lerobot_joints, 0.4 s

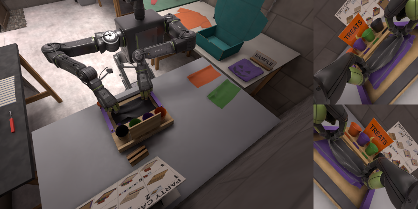R joints 69 99 -66 124 82 -49 15, 408 -388 61, 13 -1 -99, 96 26 12, 0, tips 16 43 122, 23 57 125, 6 56 124, -10 43 56, -22 42 51. L joints 100 -13 -93 92 56 -85 90, 411 -205 61, 13 0 -99, -95 29 -12, 0, tips 17 -44 121, 23 -58 124, 6 -58 124, -10 -43 56, -22 -42 51. Torso joints 238. Base. Camera 874 -416 725, -47 30 -83, 53 85 1
{"right_j1.pos": 69.4, "right_j2.pos": 98.6, "right_j3.pos": -65.6, "right_j4.pos": 124.1, "right_j5.pos": 82.0, "right_j6.pos": -49.3, "right_j7.pos": 14.7, "right_grip.pos": 0, "right_thumb_x.pos": 16.3, "right_thumb_y.pos": 42.8, "right_thumb_z.pos": 122.4, "right_index_x.pos": 23.2, "right_index_y.pos": 57.2, "right_index_z.pos": 125.2, "right_middle_x.pos": 6.4, "right_middle_y.pos": 56.1, "right_middle_z.pos": 123.7, "right_ring_x.pos": -10.2, "right_ring_y.pos": 42.8, "right_ring_z.pos": 56.0, "right_little_x.pos": -21.9, "right_little_y.pos": 41.7, "right_little_z.pos": 51.2, "left_j1.pos": 100.4, "left_j2.pos": -12.6, "left_j3.pos": -93.5, "left_j4.pos": 91.8, "left_j5.pos": 55.8, "left_j6.pos": -84.8, "left_j7.pos": 90.5, "left_grip.pos": 0, "left_thumb_x.pos": 16.9, "left_thumb_y.pos": -43.6, "left_thumb_z.pos": 121.2, "left_index_x.pos": 23.5, "left_index_y.pos": -58.2, "left_index_z.pos": 124.0, "left_middle_x.pos": 6.4, "left_middle_y.pos": -58.4, "left_middle_z.pos": 123.6, "left_ring_x.pos": -10.1, "left_ring_y.pos": -43.1, "left_ring_z.pos": 55.9, "left_little_x.pos": -22.0, "left_little_y.pos": -41.7, "left_little_z.pos": 50.9, "t1.pos": 237.9, "forward.pos": 0.0, "left.pos": 0.0, "turn_left.pos": 0.0}

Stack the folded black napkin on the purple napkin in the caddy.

{"right_j1.pos": 70.7, "right_j2.pos": 102.1, "right_j3.pos": -72.2, "right_j4.pos": 127.1, "right_j5.pos": 79.2, "right_j6.pos": -43.5, "right_j7.pos": 15.6, "right_grip.pos": 0, "right_thumb_x.pos": 16.3, "right_thumb_y.pos": 50.6, "right_thumb_z.pos": 119.5, "right_index_x.pos": 22.2, "right_index_y.pos": 50.9, "right_index_z.pos": 123.1, "right_middle_x.pos": 6.0, "right_middle_y.pos": 52.5, "right_middle_z.pos": 122.1, "right_ring_x.pos": -10.3, "right_ring_y.pos": 43.0, "right_ring_z.pos": 55.6, "right_little_x.pos": -21.5, "right_little_y.pos": 41.7, "right_little_z.pos": 51.2, "left_j1.pos": 94.5, "left_j2.pos": -13.3, "left_j3.pos": -92.7, "left_j4.pos": 94.3, "left_j5.pos": 49.3, "left_j6.pos": -89.2, "left_j7.pos": 91.8, "left_grip.pos": 0, "left_thumb_x.pos": 16.7, "left_thumb_y.pos": -48.5, "left_thumb_z.pos": 119.3, "left_index_x.pos": 22.7, "left_index_y.pos": -55.5, "left_index_z.pos": 123.0, "left_middle_x.pos": 6.2, "left_middle_y.pos": -55.8, "left_middle_z.pos": 122.3, "left_ring_x.pos": -10.7, "left_ring_y.pos": -42.5, "left_ring_z.pos": 55.6, "left_little_x.pos": -21.4, "left_little_y.pos": -41.1, "left_little_z.pos": 51.5, "t1.pos": 242.0, "forward.pos": 0.0, "left.pos": 0.0, "turn_left.pos": 0.0}
